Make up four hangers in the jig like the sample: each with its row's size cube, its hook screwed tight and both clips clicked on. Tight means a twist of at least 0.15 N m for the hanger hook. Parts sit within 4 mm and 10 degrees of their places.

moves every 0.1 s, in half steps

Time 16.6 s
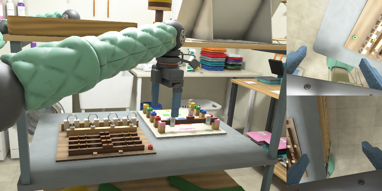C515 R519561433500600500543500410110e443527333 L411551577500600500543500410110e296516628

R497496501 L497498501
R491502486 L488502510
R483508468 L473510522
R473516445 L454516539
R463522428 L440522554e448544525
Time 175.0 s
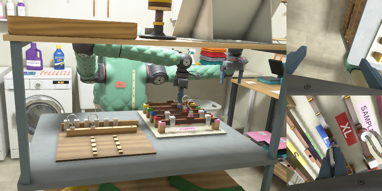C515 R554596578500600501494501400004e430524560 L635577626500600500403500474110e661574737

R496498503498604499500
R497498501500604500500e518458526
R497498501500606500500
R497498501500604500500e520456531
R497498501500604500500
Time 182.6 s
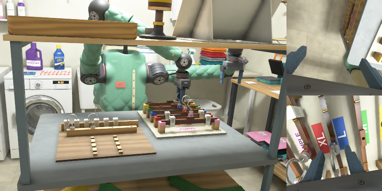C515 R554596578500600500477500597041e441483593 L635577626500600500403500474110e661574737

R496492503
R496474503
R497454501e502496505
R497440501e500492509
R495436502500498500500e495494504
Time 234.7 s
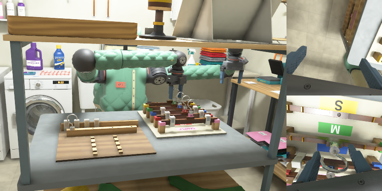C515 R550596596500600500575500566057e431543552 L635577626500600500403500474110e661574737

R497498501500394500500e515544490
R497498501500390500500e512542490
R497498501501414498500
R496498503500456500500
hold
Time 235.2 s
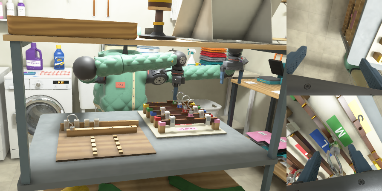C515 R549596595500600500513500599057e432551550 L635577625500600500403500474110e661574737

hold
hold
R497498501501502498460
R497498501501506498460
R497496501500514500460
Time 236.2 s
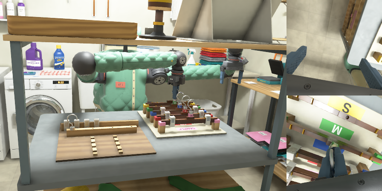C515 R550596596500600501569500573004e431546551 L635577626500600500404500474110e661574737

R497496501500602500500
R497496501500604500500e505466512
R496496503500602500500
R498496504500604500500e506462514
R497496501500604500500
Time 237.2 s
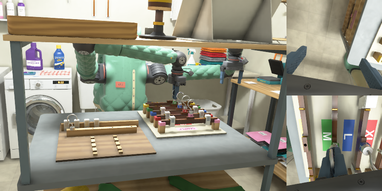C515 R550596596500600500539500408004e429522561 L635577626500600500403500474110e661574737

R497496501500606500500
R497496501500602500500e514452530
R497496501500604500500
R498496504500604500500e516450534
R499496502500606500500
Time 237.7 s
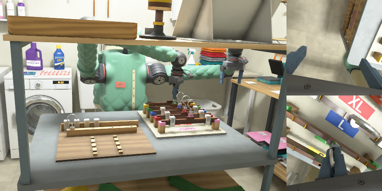C515 R550596596500600500444500417004e430507570 L635577626500600500403500474110e661574737

R497494501500606500500e520448543
R497496501500604500500
R496496503498604499500e526446550
R496496503498602499500e527446555
R496496503500606500500e530448559
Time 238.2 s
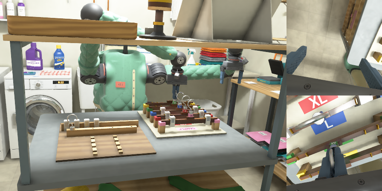C515 R550596596500600500400500501004e433490584 L635577626500600500403500474110e661574737

R497498501500604500500
R497496501500604500500e537452563
R497496501500602500500
R497496501500602500500e546456572
R498496504500602500500
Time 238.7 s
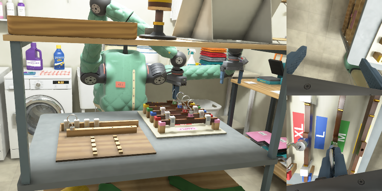C515 R550596595500600501447499585004e441475603 L635577626500600500403500474110e661574737

R498496504499594502500
R497496501500558500500e536484544
R497496501500520500500
hold
hold
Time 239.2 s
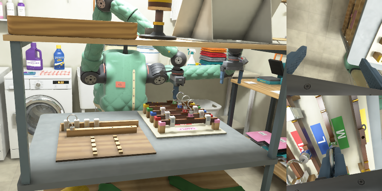C515 R550596596500600500480500598004e446469615 L635577626500600500403500474110e661574736

hold
hold
R496496503
R496494503
hold
R496496503
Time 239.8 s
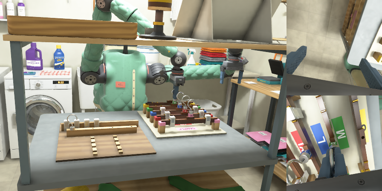C515 R550596596500600500480500598004e446469615 L635577626500600500403500474110e661574736

hold
hold
R496496503500498500540e505516478
R496496503500492500540e499524463
R496498503500480500540e492532446
R497498501501464498540
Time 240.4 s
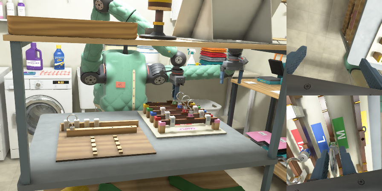C515 R549596596500600499473501596034e443472610 L635577626500600500403500474110e661574736

R497498501503436499523
R497498501502414501500e486552424
R497498501500406500500
R499496502498404499500e488558428
R499496502500404500500
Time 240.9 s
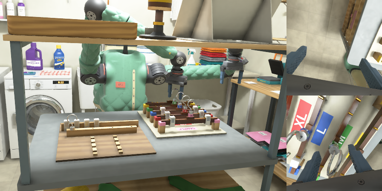C515 R549596596500600500413500549057e436484591 L635577626500600500404500474110e661574737

R498496504500404500500e495562434
R497498501500402500500
R497498501500404500500e496564444
R497500501500404500500e500562450
R496498503500402500500
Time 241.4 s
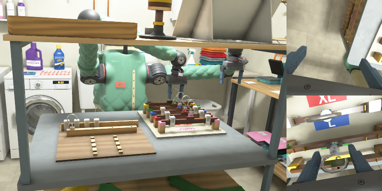C515 R549596596500600500408500460057e431499576 L635577626500600500403500474110e661574737

R498498504500404500500e502562454
R497498501500404500500
R497496501500404500500e506558463
R497498501500402500500
R498498504500402500500e511558467
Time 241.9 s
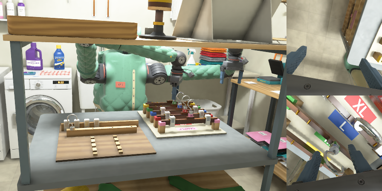C515 R549596596500600500477500403057e429514565 L635577626500600500403500474110e661574737

R498498504500410500500
R497496501500444500500
R497498501500482500500
hold
hold
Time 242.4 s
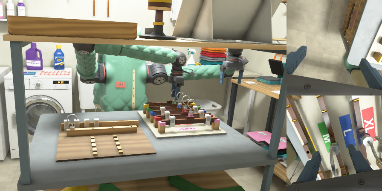C515 R549596596500600500521500402057e429521561 L635577626500600500403500474110e661574737

R497496501500504500460
R497498501500506500460e510498503
R497498501500514500460
R496496503500526500460
R497496501500546500479
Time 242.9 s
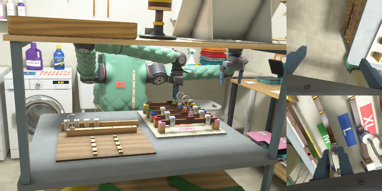C515 R549596596500600500510500400017e429519562 L635577626500600500403500474110e661574737

R497498501500566500500e511472517
R499498502498586499500
R498496504498600499500e514452533
R496496503500606500500e515450535
R496496503500604500500e517450536
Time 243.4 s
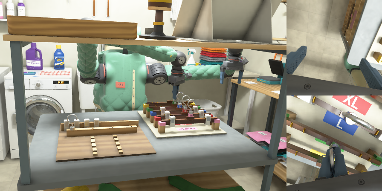C515 R550596596500600500434500425004e430507570 L635577626500600500403500474110e661574737

R496496503500606500500e520448543
R496496503500606500500e523448546
R498496504500606500500e525450547
R498496504500606500500e529450552
R496496503502604501500e531450557
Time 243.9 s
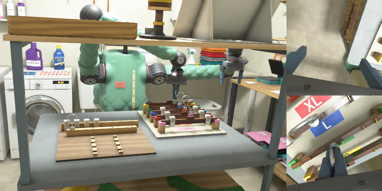C515 R550596596500600500401500516004e433490584 L635577626500600500403500474110e661574737

R496496503500606500500
R496496503500606500500e539452564
R496496503500598500500
R496496503500572500500e535474546
R496498503500542500500
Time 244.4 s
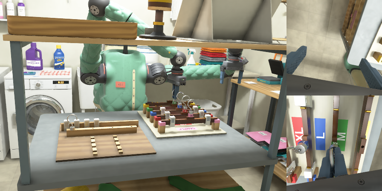C515 R549596596500600500452501588004e440476602 L635577626500600500403500474110e661574737

R497498501502528501500
R497498501502526501500
R496496503500528500500e525494518
R496496503500526500500
R498496504500516500500
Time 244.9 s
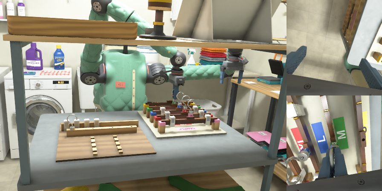C515 R549596596501600500472500596004e442473607 L635577625500600500403500474110e661574737

hold
R496496503502504501500
hold
R496496503502502501537
hold
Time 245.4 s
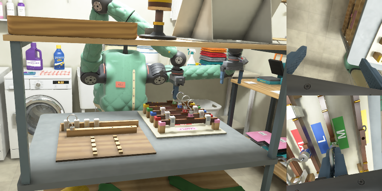C515 R550596596500600500477500597004e442473608 L635577626500600500403500474110e661574737

hold
hold
hold
hold
hold
hold
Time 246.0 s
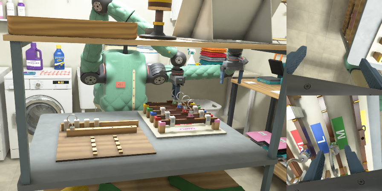C515 R549596596500600500477500597041e442473607 L635577626500600500403500474110e661574736

R497492501
R497474501
R496454503e496496507
R496440503e492492511
R495436502500498500500
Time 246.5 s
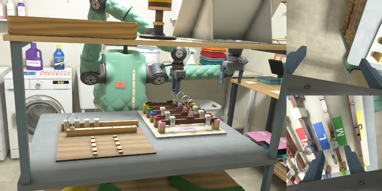C515 R549586596500600500477500597041e439470610 L635577626500600500403500474110e661574736

R482444491500484500500
R462462478500468500500
R437488464500446500500e439528440
R421510458500430500500e427542425
R414520452500424500500e419554418
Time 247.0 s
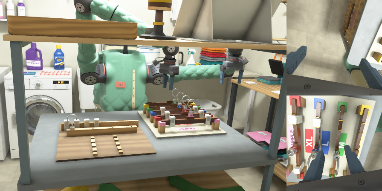C515 R535582587500600500436500577041e421474600 L635577625500600500403500474110e661574736

R414520452500424500500e419560423
R416520453500424500500e416564428
R415522455500424500500e418566433
R415522455500424500500e418568441
R414522452500424500500e418570450
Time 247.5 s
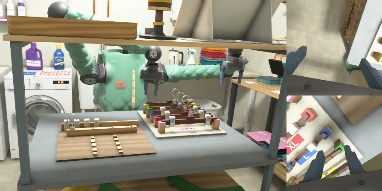C515 R512589574501600500401501514041e394491582 L635577626500600500404500474110e661574737

R416522453499424502500e419572457
R416520453499424502500e420572462
R414522452500422500500e418572467
R414522452500424500500e420570476
R414522452500424500500e423570484
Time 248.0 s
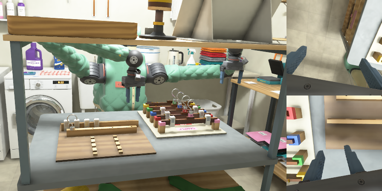C515 R489595560500600500416501445041e368510574 L635577626500600500403500474110e661574737

R414522452500422500500e424570489
R414522452497422501500e428566495
R414522452497424501500e430564499
R414522452500424500500e433564503
R418520454500424500500e439558508
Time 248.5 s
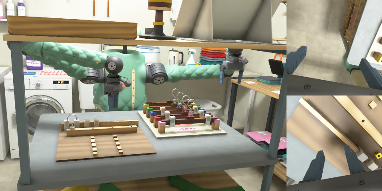C515 R466602547501600500474501403041e346527575 L635577626500600500403500474110e661574737

R416524453500422500500e440558511
R421526458499428502500e449554511
R438534467499444502500e465544506
R459542478499462502500e480536499
R481540490500482500500e495524493
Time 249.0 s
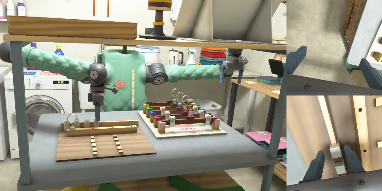C515 R450612537500600500526500403041e332541579 L635577626500600500404500474110e661575737

R492532498
R497516501
hold
R499498502498500499500
hold
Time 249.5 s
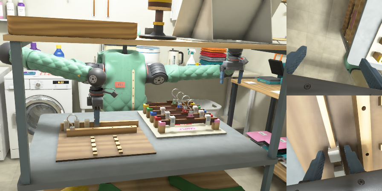C515 R450615537500600500526500404041e331543578 L635577626500600500403500474110e661575737

R496498503500500500460
hold
R497496501500498500500
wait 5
R497500501
hold
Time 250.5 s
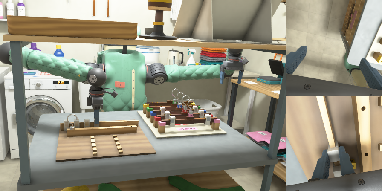C515 R450615537500600500527500404020e331543578 L635577626500600500403500474110e661575737

hold
R497478501
R499454502
R503440506e511476501
R510440515e516472500
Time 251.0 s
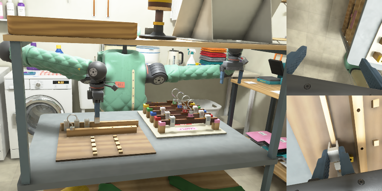C515 R451606538500600500527500404020e331540579 L635577626500600500403500474110e661575737

R536454535e531470489
R558472556e548470478
R574482569e560466473
R576486574e565470471
R574488573e567470472
